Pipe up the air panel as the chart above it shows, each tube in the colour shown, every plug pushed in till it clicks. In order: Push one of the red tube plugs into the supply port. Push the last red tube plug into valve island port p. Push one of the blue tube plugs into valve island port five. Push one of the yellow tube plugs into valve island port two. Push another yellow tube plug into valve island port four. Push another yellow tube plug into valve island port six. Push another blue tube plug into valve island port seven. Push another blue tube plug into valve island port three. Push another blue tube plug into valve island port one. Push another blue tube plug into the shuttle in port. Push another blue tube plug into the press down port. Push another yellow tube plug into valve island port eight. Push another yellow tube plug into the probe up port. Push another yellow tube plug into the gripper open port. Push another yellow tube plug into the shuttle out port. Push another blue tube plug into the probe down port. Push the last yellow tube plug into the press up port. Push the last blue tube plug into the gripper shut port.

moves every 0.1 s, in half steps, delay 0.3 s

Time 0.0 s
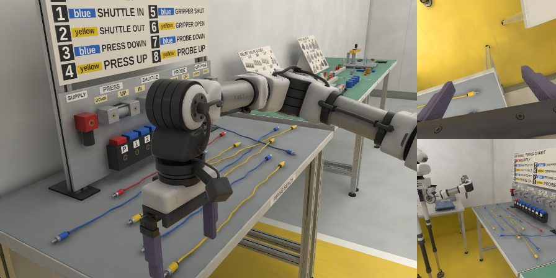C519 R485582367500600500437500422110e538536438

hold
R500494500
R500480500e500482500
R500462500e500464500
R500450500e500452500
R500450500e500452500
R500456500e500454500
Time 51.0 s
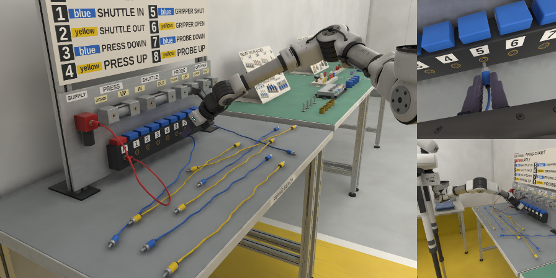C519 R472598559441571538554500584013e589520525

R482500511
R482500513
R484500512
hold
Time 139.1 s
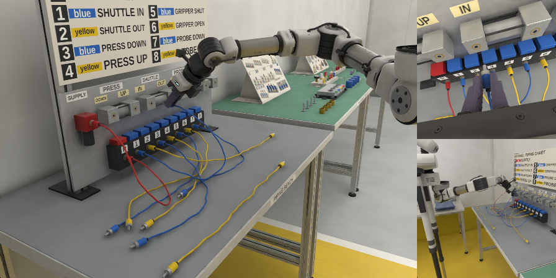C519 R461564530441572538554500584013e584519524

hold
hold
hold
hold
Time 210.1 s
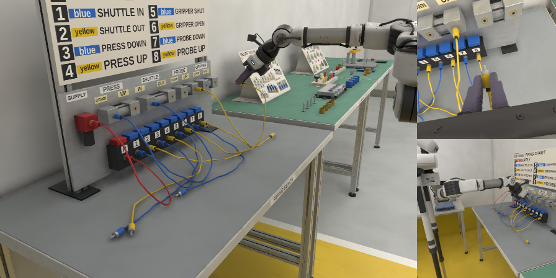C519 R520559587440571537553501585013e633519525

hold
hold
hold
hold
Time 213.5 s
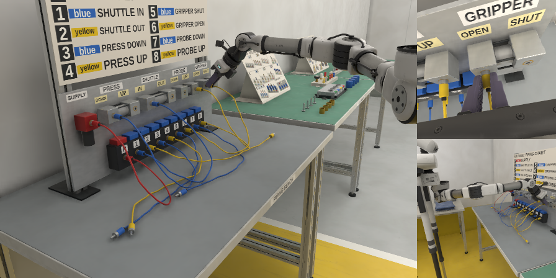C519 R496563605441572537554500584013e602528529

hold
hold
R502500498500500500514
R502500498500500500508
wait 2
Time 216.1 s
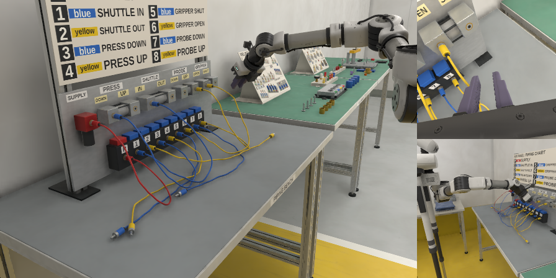C519 R527567598469570564590500543021e626513524

R550554494500540498500
R550556494500540500500
R548556494500542500500
R547556495500542500500
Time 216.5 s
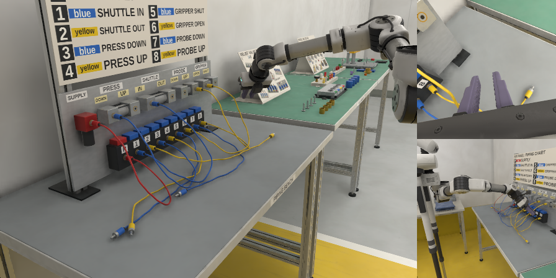C519 R537578597489571570599500516021e626515525

R548558494500540500500
R546558493500540500500
R544556493498540498500
R539552494498542498500
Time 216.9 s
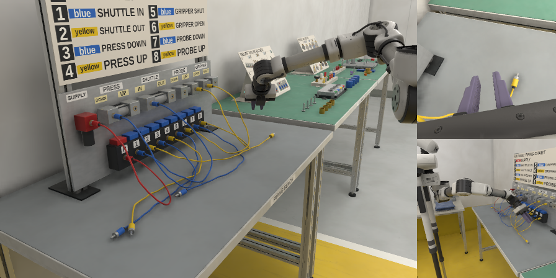C519 R546588596506571571600500491021e623520527

R534548493500540500500
R525544494500538500500
R517540497500530500500
R509534497500520500500
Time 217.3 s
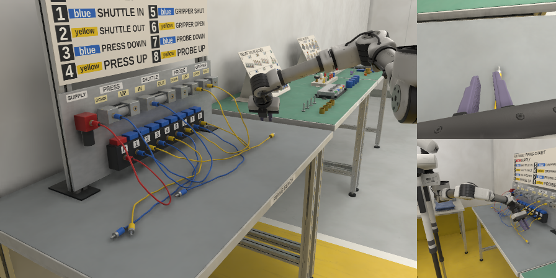C519 R554599595526571565593500463021e618527529

R502518498
hold
hold
R500500500
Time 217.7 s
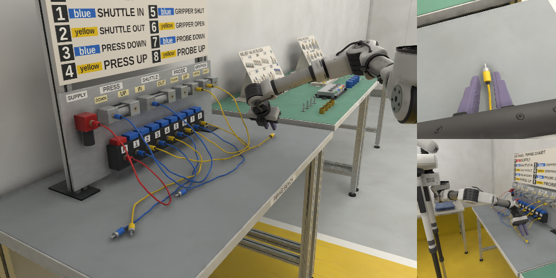C519 R557607594538571560584500446021e614532530

hold
R503506507
R507516519
R510528526
R508534524500502500500
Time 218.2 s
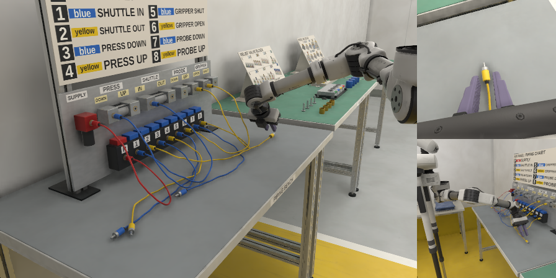C519 R558608595538571560584500446021e614532530

R506532515
R503526509
R500516502
R500508500
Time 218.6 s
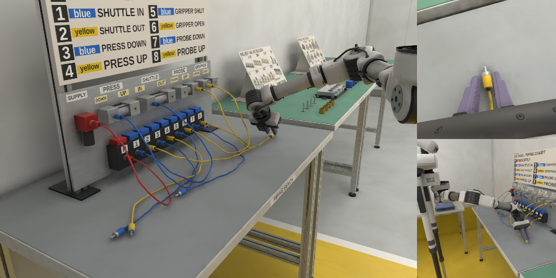C519 R559614599539571559584500446021e613537531

hold
R502500500500500500478
hold
R500500500
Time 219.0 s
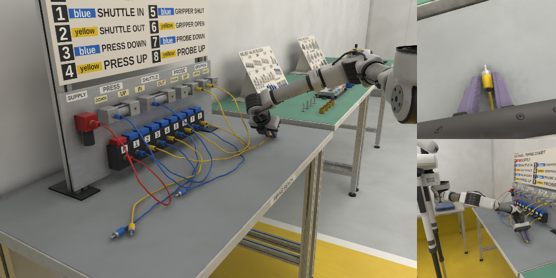C519 R559615599538571559584500446021e612538531

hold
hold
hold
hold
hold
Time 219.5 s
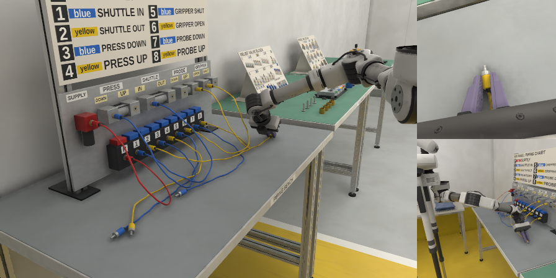C519 R559615599538571559584500446013e612538531

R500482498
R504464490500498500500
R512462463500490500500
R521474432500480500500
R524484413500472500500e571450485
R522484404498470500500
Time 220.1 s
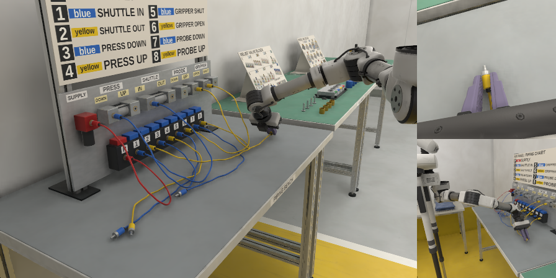C519 R560610596537571560585500448014e616534530

R514484401498468500500
R508482400498466500500
R498480402500464500500
R487478405500462500500
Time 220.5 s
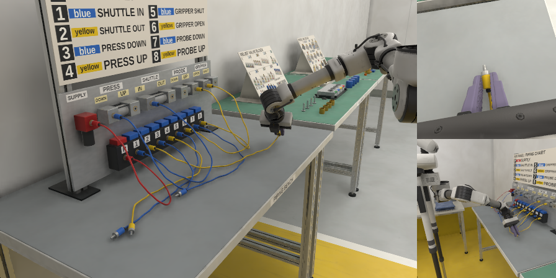C519 R565607577524571567594500467013e630524527

R476474413500462500500
R466468422500462500500
R454460432500462500500e520492491
R447454437500462500500e515494492
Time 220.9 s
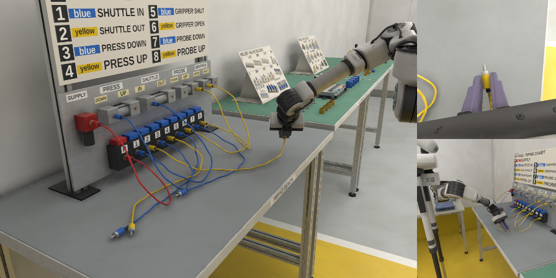C519 R563602558506571571600500492013e638517523

R441448442498462500500e515504496
R438442445500462500500e512506498
R435438449500462500500e505492497
R435436453500460500500e503496496
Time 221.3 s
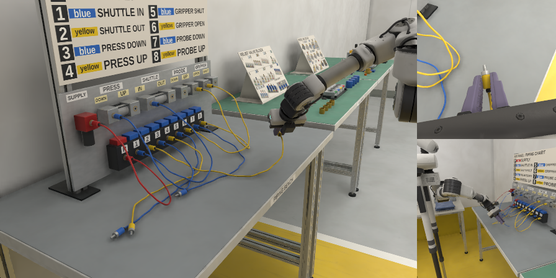C519 R551592543485571569598500522013e641515521

R431436461500460500500e502504500
R428438468500462502500e495502503
R422440481500464502500
R416442491500464500500
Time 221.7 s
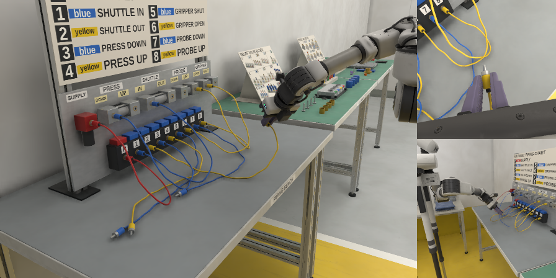C519 R537579534467571562588499548013e642515521

R412448504500466500500
R411454514500470500500
R409460522500474502500
R406466527500476502500
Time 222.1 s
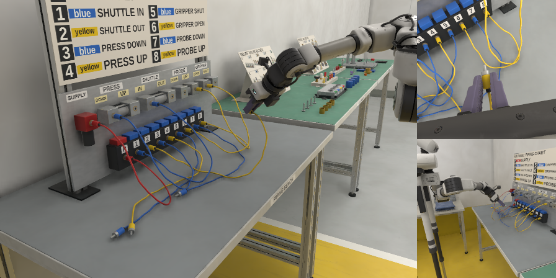C519 R523569533454571553575500566013e636513522

R407474534500478502500e439502512
R409482538500482500500
R410494544502486500500
R409504546502488500500
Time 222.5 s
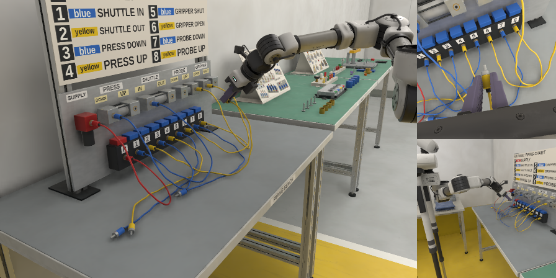C519 R504562538445571544563500578013e625513525

R415514549500490502500
R422518546500494502500
R432516542
R444510535502498500500
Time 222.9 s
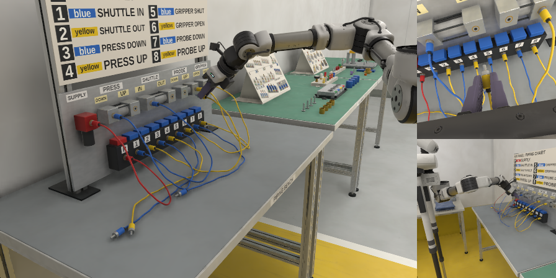C519 R483562548441571538555500584013e610517527

R459506528
R472504520500500500500
R486500512
R495500505
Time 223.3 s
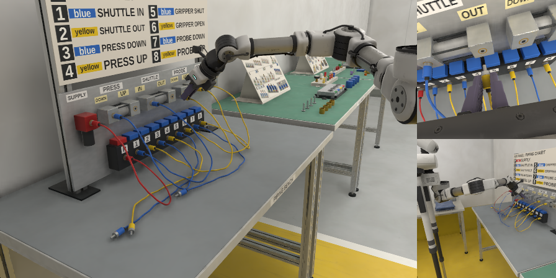C519 R473564554440571538554500584013e598521527

R500500500
hold
hold
hold
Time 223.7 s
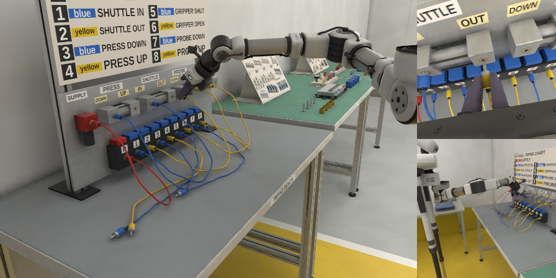C519 R471564556440571538554500584013e596522527

R495500505497498493500
R489502508492498489500
R484500510493498491500
R484500510
R484500510
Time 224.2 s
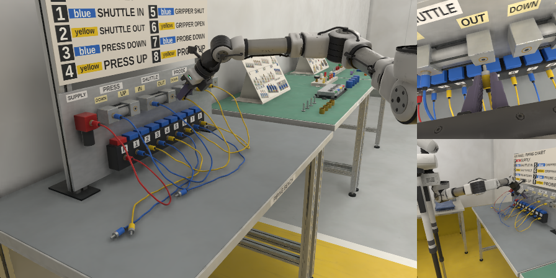C519 R470564556443574536553500585013e593522527

R484500510
R482500511500500500500
R482500513
R484500512
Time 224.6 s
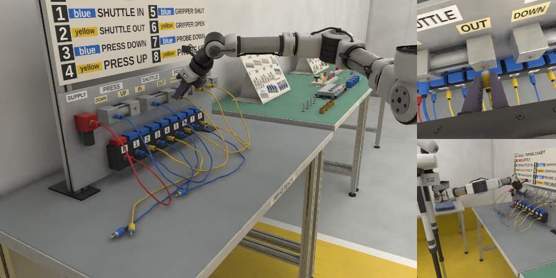C519 R468564558444576534553500585013e589522526

hold
R496502501
R502502498
hold
